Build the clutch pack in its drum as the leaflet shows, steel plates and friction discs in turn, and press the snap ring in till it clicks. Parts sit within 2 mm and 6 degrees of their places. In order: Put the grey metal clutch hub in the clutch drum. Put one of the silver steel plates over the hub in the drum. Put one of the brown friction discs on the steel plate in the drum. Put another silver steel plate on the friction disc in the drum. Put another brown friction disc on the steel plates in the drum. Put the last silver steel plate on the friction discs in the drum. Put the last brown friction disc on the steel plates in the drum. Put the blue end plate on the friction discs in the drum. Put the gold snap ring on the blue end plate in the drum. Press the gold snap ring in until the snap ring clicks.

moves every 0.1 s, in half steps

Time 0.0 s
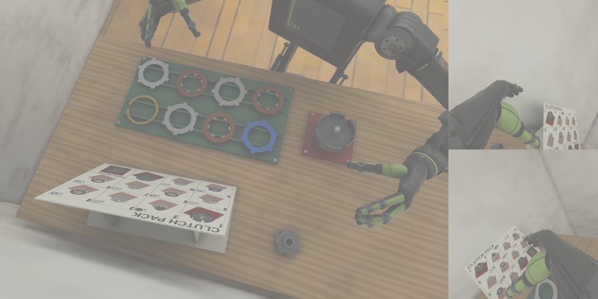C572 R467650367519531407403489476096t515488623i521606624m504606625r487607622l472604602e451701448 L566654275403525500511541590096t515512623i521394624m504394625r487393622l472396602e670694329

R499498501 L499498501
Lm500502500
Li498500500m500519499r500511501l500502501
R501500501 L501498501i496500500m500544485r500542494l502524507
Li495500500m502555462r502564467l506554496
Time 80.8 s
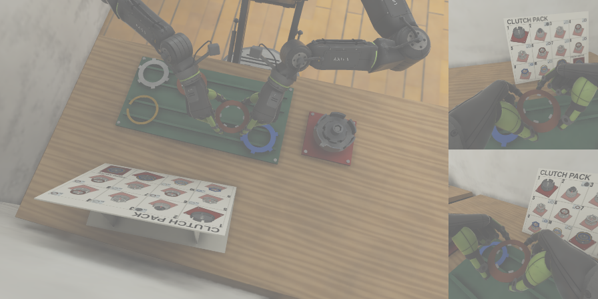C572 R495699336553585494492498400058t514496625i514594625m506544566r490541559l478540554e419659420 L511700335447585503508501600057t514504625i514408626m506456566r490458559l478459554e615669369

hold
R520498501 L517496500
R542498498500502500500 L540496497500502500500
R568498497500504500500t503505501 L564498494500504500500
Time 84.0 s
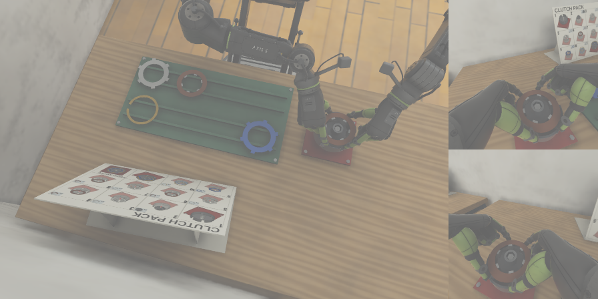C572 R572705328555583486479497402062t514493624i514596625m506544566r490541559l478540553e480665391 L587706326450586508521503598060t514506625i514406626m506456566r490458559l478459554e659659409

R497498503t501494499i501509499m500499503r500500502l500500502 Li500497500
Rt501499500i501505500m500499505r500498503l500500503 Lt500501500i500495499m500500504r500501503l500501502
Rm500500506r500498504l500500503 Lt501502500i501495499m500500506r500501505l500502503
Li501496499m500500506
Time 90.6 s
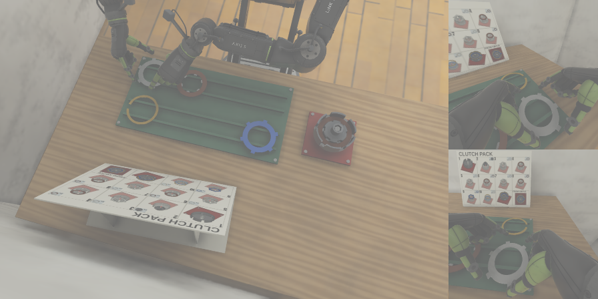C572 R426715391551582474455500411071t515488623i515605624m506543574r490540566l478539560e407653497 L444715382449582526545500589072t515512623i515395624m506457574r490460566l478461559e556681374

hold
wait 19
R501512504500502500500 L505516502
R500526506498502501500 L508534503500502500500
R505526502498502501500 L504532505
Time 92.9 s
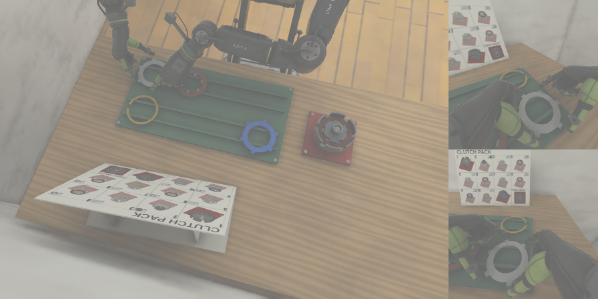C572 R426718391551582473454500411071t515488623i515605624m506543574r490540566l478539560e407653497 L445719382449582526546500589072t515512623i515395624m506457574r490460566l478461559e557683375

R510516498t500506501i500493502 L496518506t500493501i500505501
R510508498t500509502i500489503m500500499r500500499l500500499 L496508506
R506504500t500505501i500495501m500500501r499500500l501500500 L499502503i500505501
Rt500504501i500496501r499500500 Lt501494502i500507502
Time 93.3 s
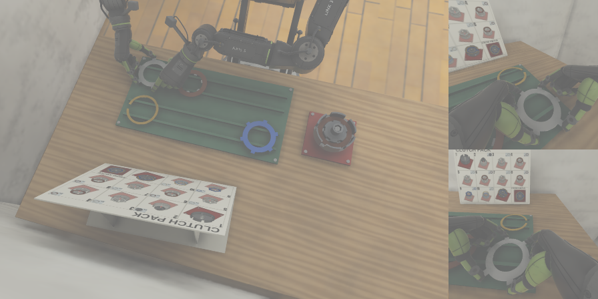C572 R427721391551582473454499411066t515491624i515602625m506543574r490540566l479539559e406653495 L444722382450582526546500589067t514509623i515397624m506457574r490460566l478461559e556685376

Rt500505501m500500501r500500501 Lt501493502m500500497r500500497l501499498
Ri501495502 Lt501494502i500506502
R506498500t501506501i501494502 Lt502493502i501506502m500500497r500500497l501500498
R508494499t502506501i501493502 L498494505t502492502i501507502m500500497r500500497l500500498
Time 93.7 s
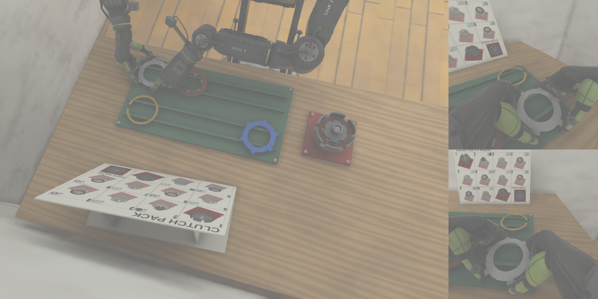C572 R427721391551582473454499411066t514492624i514602625m506543575r490540567l479539560e406653495 L444722382449582526546500589066t514508624i514398625m506457571r490460563l479460557e556685376

R510486498t502507502 L496488506i501508502m500500497l500500498
R510472498i501492502 L496472506m500500497r500499497l500499498
R514456497t503508502i502491502 L501456504l500499498
R532444489r500500499 L524442495t504491502e514468481
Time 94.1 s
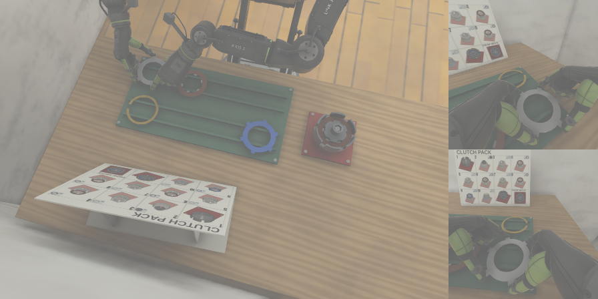C572 R427718391550582473453499412066t513492624i514602624m506543575r490540567l479539560e407653497 L444718382450582526546500589066t512509624i514399625m506456568r490459560l479460555e556682375

R555438480t505509502i503490503 L546438486e537454468
R569440473t505510502i503490503 L560438478e552444462
R572444471i503489503 L562444477e556450467
R562454477t505510502i502488503 L552454484e545466478
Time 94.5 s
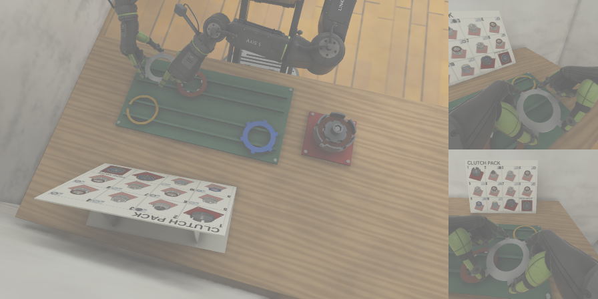C572 R439705386550582473453499412065t514493624i515602625m506543575r490540566l479539560e405653493 L456705377449582526546500589066t512509624i514398625m506456567r490459560l478459554e566673368

R547464483t505510502i502487503 L537464490e535480486
R529478491t505511502i502486503 L519478499e517488493
Rt505511502
Ri503486503 Lt505491502i501507502m500499499r500499499
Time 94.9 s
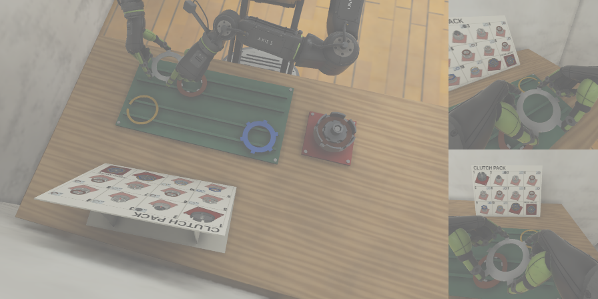C572 R444700384550582473453499412065t514492624i515601625m506543575r490540566l479539560e404654490 L461701375450582526546500589066t512509624i514398625m506456567r490459560l478459554e571670366

Rt506512503i503486503 L498496505
R513496499t506513503i503485503 L501496504
R527496492 L516494498
R543496485500496500500t505514502i502484502 L533494491501498502500
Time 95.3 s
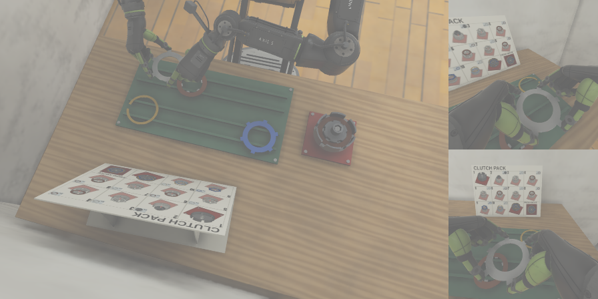C572 R445700383550582472453499412065t515492624i515601625m506543575r490540566l479539560e404654489 L462701375450582526546500589067t512509623i513398625m506455566r490458559l478459554e573670366

R564496477 L554496483
R580496468499494498500t505515502 L568496477501498502500e564496492
R591496464499494498500i502486503 L581496472500496500500e577492493
R597496463500494500500t504506501i502488502e494512399 L586494468498496501500e584494499
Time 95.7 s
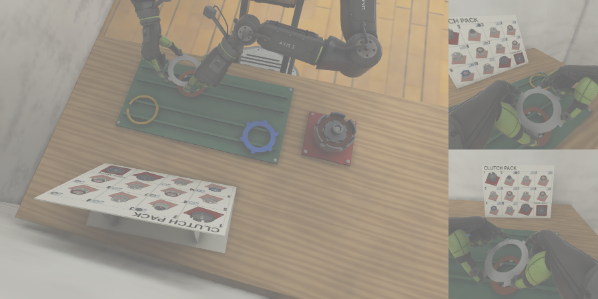C572 R459700377552582474456500410051t516502625i515594626m506543574r490540566l479539560e402657474 L477701370449582525544500590068t512510623i513399625m506455566r490458559l478459554e587669364

R597496463498494501500t504505501i502490502e501510390 L586494468498496501500e590498505
R597496463497494499500t503503500i501492501e511512388 L586494468500496500500t507490503e588494510
R600496465499494498500t503501500i502494501 L588496467500496500500e590492516
R599494463500494500500t502499500i501495501 L588494467501496502500e591492522
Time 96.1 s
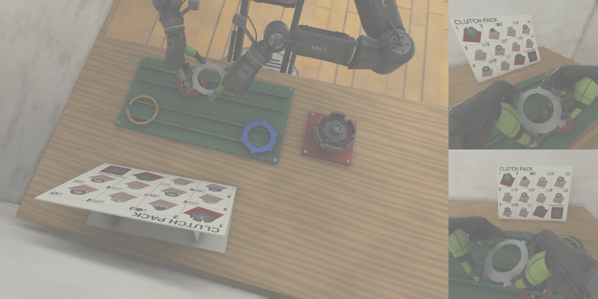C572 R476700370552582475458499409052t517502625i515594626m506543574r490540566l479539560e404660452 L493701363449583523541500591068t512511623i513399625m506455566r490458559l478459554e607668367

R599496463500494500500t502498500i502496501 L588496467500494500500e586490526
R597496463497494499500t502498500i502497501 L588496467500494500500e583486531
R597496463497494499500t502497500i502498501 L586494468e584486538
R599496463500494500500t502497500 L588494467500496500500e582488543
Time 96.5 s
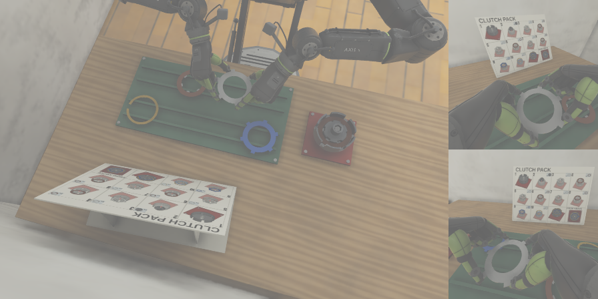C572 R498700360553581477461499408055t516499625i515595626m506543574r490540566l479539560e413662429 L515701355448583521538500593068t512511623i513400625m506455566r490458559l478459554e626666374

R597496463500494500500t502496500i501498501m500500502 L586494468500494500500t507488503i501504501e576484545
R596496464499494498500t502497499i501498500 L586496468e569486548
R596496464497494499500i501498500 L585494466498496501500e563486550
R595496462497494499500t501501500i500498500m500500499l500500499 L585494466498494501500e557484551
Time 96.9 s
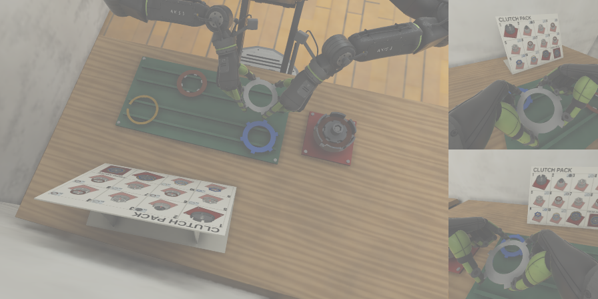C572 R515700353554581479465499406059t514496625i515597626m506543575r490540566l479539560e427664412 L532701349447583520535500594068t512510623i514400625m506455566r490458559l478459554e641663385

R593496463499494498500t501503501i500497501m500500497r500500497l500500498 L587496465500494500500e553486552
R594496465t501502501i500498501l500500497 L587494465500494500500e549486552
R594496465498496501500t501501501i500499501m500500497r500500497 L585494466500494500500
R593496463498494501500t502502501i501497501m500500497r500501498l500501498e589502454 L585494466500494500500
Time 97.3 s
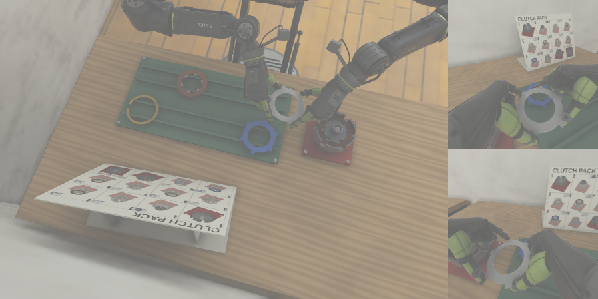C572 R536700344555581481468499405061t513496625i514600626m506544573r490540563l479539557e445665400 L554701340447583518531500595067t513509623i514400625m506455566r490458559l478459554e652660396

R591494464497494499500i501494502m500500497r500501498l500501498e586496462 L584494467498494501500
R591496464t504504501m500500497r500501498e590498466 L584494467498494501500
R592498466499496498500m500500497r500501498l500501498e594500471 L584496467
R592496466499494498500m500500497r500501498e594500478 L584494467499496498500
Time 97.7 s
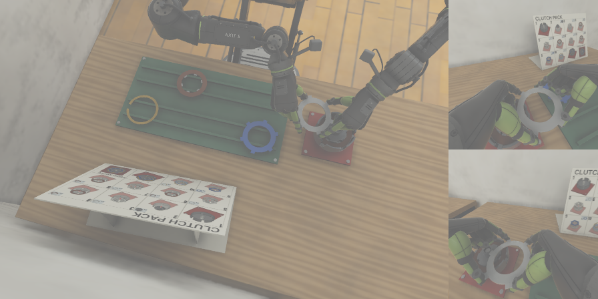C572 R555699335556581483472499404061t513496625i514599626m506544569r490541561l478540555e463664393 L573701333446583516528500596067t513509624i513400625m506455566r490458559l478459554e657658405

R586496468e590498483 L578496469499494498500
R575500472497496499500e584500488 L567498473
R552512484e556504495 L541510484498496501500
R527520493e534512499 L517518493
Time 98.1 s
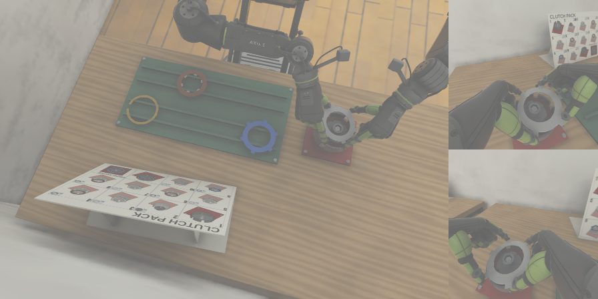C572 R570701329556581484474499403060t513496625i514599626m506544567r490542559l478541554e477664391 L587702327446583514526500597066t513509624i513399625m506455566r490458559l478459554e659658409

R512514502 L502514499
hold
hold
hold
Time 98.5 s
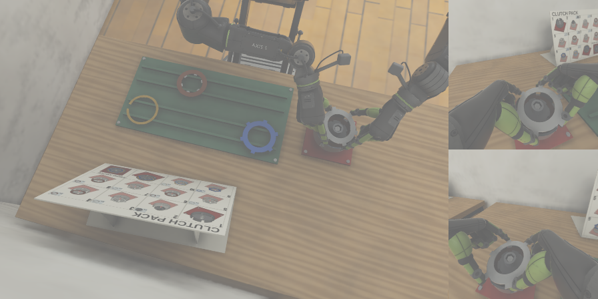C572 R571703329557581484474498403060t513496625i514599626m506544567r490542559l478541554e479665391 L588704327446583514525500597066t513509624i514399625m506455566r490458559l478459554e659658409

R503502503499498498500 L494496502499498498500
R503506501500496494500 L493498503499498496500
R501508502499496492500 L492500501498498494500
R501506502497498493500 L492500501498496494500
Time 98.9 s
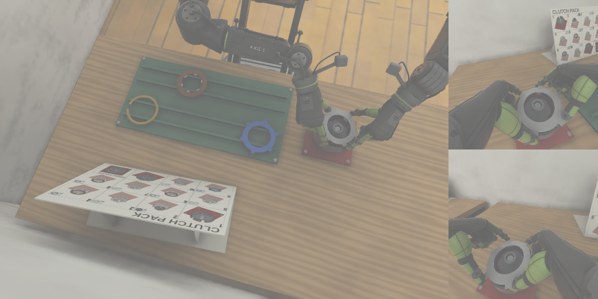C572 R571704328559579484476499403060t513496625i514599626m506544567r490542559l478541554e477667391 L589705326448585513524500597066t513509624i513399625m506455566r490458559l478459554e659658408

R503506501498498494500 L493500503498496494500
R505506502498496494500 L493500503498496494500
R503508503498496494500 L493500503498496494500
R503510501498496494500 L492502501
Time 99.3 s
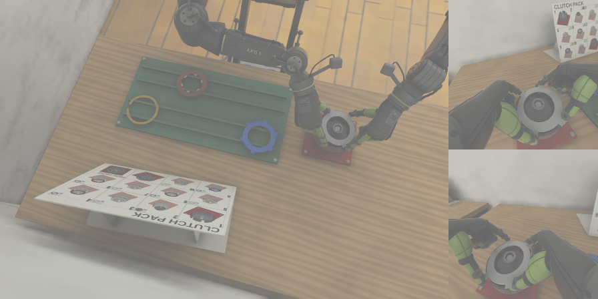C572 R571706328563576484478498403060t514496625i514599626m506544567r490542559l478541554e476670392 L589706326452587511522500598066t513509624i513399625m506455566r490458559l478459554e659658408

R503514501 L492508501497498499500
R503518503499498498500t500503500 L493514503497498499500
R505518502499496498500 L495510504500494500500
R507516501500494500500t495505500 L495504504500492500500
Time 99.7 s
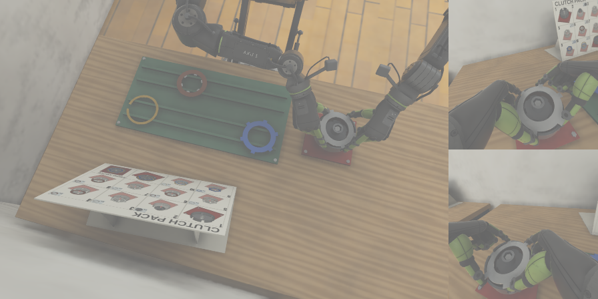C572 R570708327565575485480498402062t519494624i514598626m506544566r490542559l478541554e475671392 L588708326453588509520501598067t513509624i514399625m506455566r490458559l478459554e659658408

R508516503500500500500t497506501 L494502502500498500500
R507516508499506503500 L493502499500506500500
R508516510499510503500 L494502496500510500500
R510516509496510501500 L494502496500508500500
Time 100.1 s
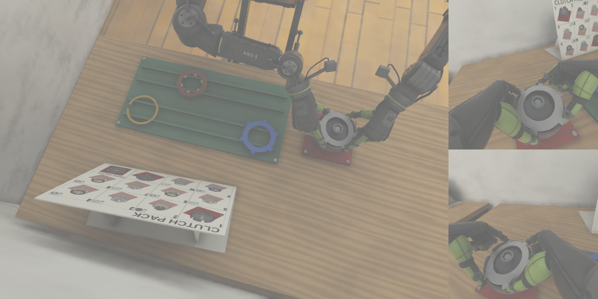C572 R570708327565575485477500403062t519493624i515597626m506544566r490542559l478541554e475672392 L588709326453588510523501597066t515509624i513399625m506455566r490458559l478459554e659658408

R511518506496502501500 L494502500500502500500t503490502
R512520504497498503500 L494502502499496503500
R512526504497498503500 L494508502
R510528504 L496512501500498500500t502493502i501504501
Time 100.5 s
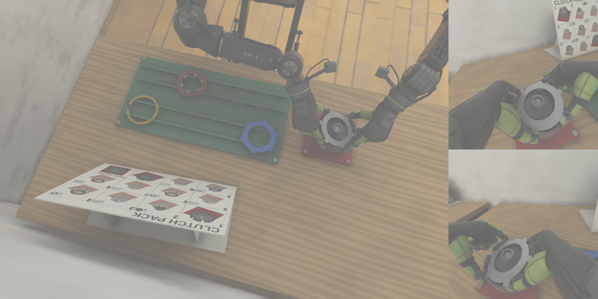C572 R571709328565574485478500402063t521493624i514599626m506544566r490542559l478541554e476673392 L588711326452587509522502598065t515507624i513400625m506455566r490458559l478459554e659659408

R501522504t494503501i501498501m500500502r500499501l501499501 L498506501t500499500i500501500
R497520503t494498500i501503499m500499505r500500502l500500502e501506502 L503504501t500503500i500498500
R495520504497500503500t493495499i501506498m500500506r500497504l500499505 L506502500t500504499i500496499
R493514503t491494498i501508498m500500506r500498504l500499504 L511496500t500506499i500495499
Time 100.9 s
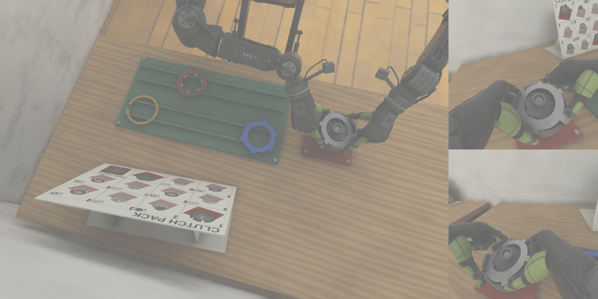C572 R570710328565574486478500402063t524492624i515599626m506543570r490541561l478540555e475673392 L589712326453588509522501598067t515509624i513398625m506455566r490458559l478459554e659659408

R491492504t488495498i501508497 L511472500i501496499m500501504r500501503l500500502
R489468504t486495498i500504499r500500502 L507448502t500501500m500501505r500501505
R490446502t491499499l501500501 L501442504i501499500m500500506
R493448505t499501500r500501501e496470495 L500448504i501500500m500500504r500501503l500500502
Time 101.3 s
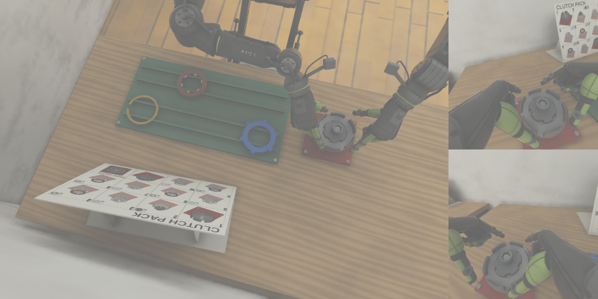C572 R568705328564575485478499402074t512486622i515606623m506544574r490539565l479539559e472670392 L591704326453588509521501598073t515513623i514394623m506456571r490459563l478460556e660657410

R497468503t503502501r500501501 L500468504r500500502
Lr500500502l500500502
Lm500500501r500500502
Rt501500500
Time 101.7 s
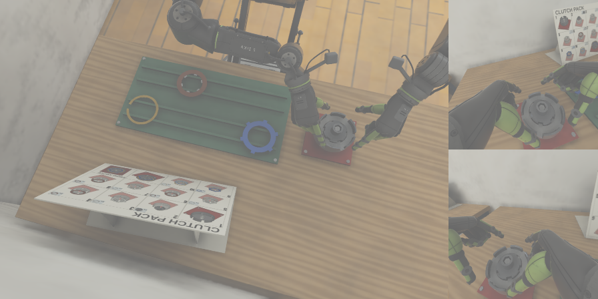C572 R568701328564575484478498402072t514488623i515606624m506544574r490540566l479539560e472667392 L591700326453588509522501598072t515513623i515395624m506456573r490459565l478460558e660657410

Ll501501501
Ll501501502
R495496504 L497498503l500501501
R493496505 L494498502l500501501
R494496502
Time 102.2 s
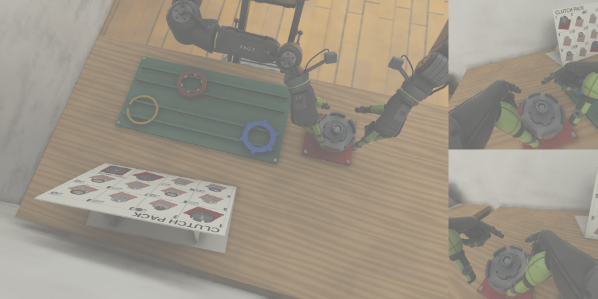C572 R568701328564575484478498402072t515488623i515606624m506544574r490540566l479539560e472667392 L591700326453588509521501598072t515513623i515394624m506456574r490460566l478461559e660657410

hold
hold
hold
hold
hold
L497496503
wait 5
L499498503
hold
hold
hold
hold
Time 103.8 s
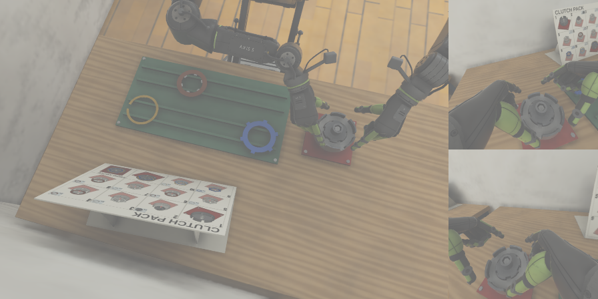C572 R567701328564575484478498402072t515488623i515606624m506544574r490540566l479539560e471667392 L591700326453588509522501598072t515513623i515394624m506456574r490460566l478461560e660657410

hold
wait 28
R475496514t500502501i500498501 L474496515500498500500t500498501i500502501
R450496526499498503500 L446496526500496500500
R423496535500496504500e426488514 L420494538501496502500
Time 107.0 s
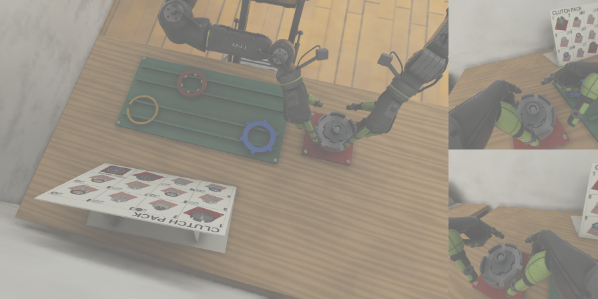C572 R563701331564575484479498402070t515489623i515604624m506544574r490540566l479539560e466668393 L586700328453588509520501598070t515511623i515396624m506456574r490460566l478461560e659657409

R409496543502494506500 L406494544501496502500
R404496545502494506500 L401496548501496502500
R404494547502494506500 L401496548501496502500e474504456
R404496547503494507500 L401498548501494502500e467506449
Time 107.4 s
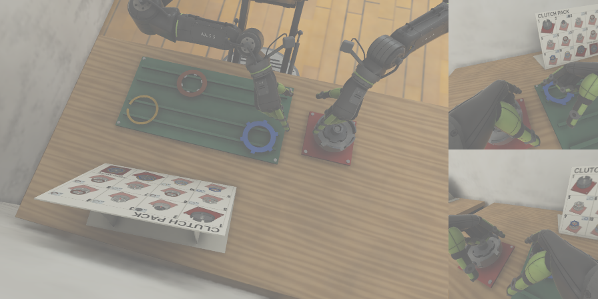C572 R540700341561578488483498401068t515490624i515603625m506544574r490540566l479539560e446665399 L562699338451587508517501599069t515510624i515396624m506456574r490460566l478461560e656658402

R404496547503494507500 L400496546500494504500e461512445
R404496545502494506500 L399496549501496504500e449514436
R406496544502494506500 L399496549501496502500e440514431
R404496547502494506500 L398496547501494502500
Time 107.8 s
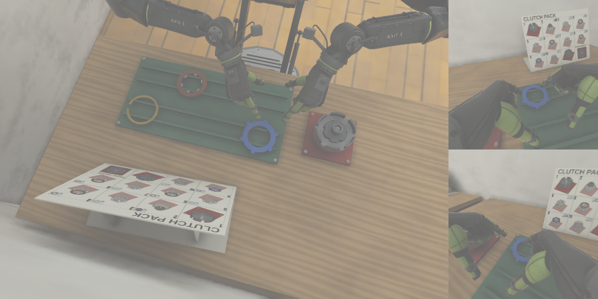C572 R520700350557581491487498401068t515490624i515603625m506544574r490540566l479539560e428662411 L541699348449586506513501599069t515510624i515396624m506456574r490460566l478461560e645661388

R404494547502494506500 L398496547501494502500
R404494545502494506500e432476583 L401496548501496502500
R406498544502496506500e440478586 L401498548501496502500
R406504544502496506500e447486590 L401504548501496502500
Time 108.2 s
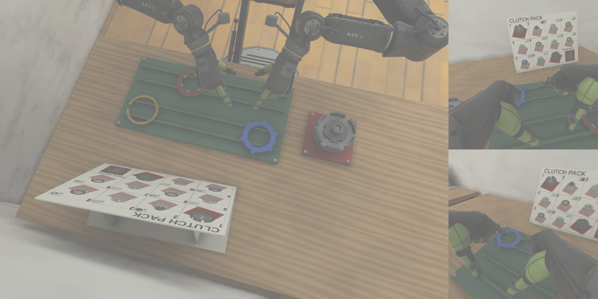C572 R499699359554584494490499400068t515490624i515603625m506544574r490540566l479539560e413658428 L519699357448585505509500600069t515510624i515396624m506456574r490460566l478461560e625665373

R408512545501496504500e455494593 L402512545501496502500
R412520544e462500595 L406522544
R415526540501498502500e470500592 L409528543
R420534538e476502587 L416534542
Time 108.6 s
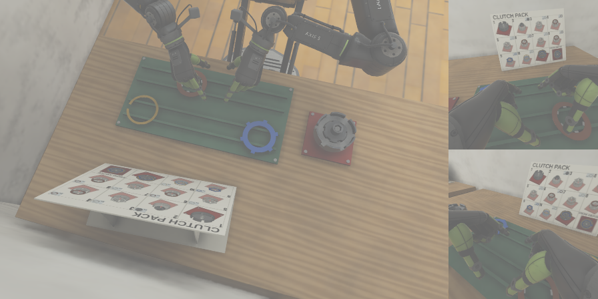C572 R481704367553584495492499400068t515490624i515603625m506544574r490540566l479539560e405657449 L500703365447585504508500600069t515510624i515396624m506456574r490460566l478461560e601670366

R424536537e484500579 L420534538
R428536535 L424534537
R429532533 L428534535e414524511
R440528528 L439528531e429516511
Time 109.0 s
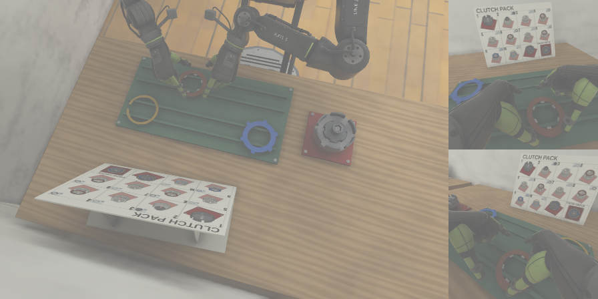C572 R465712374553585495492499400068t515490624i515603625m506544574r490540566l479539560e402658465 L483711373448585504508500600069t515511624i515396624m506456574r490460566l478461560e581676366

R459520521500500500500 L457518521
R481510512 L479508513
R495500504
hold
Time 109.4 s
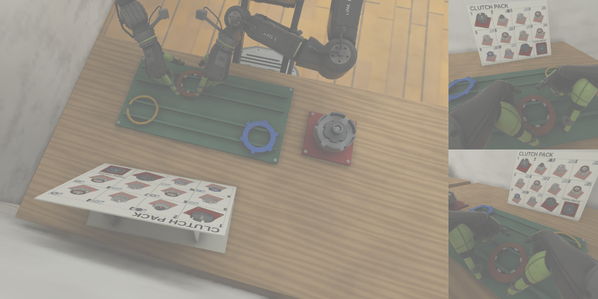C572 R459715377553585495492500400068t515490624i515603625m506544574r490540566l479539560e402658470 L477714376448585504508500600069t515510624i515396624m506456574r490460566l478461560e574678368

hold
hold
L501498502
R504498500 L503498501
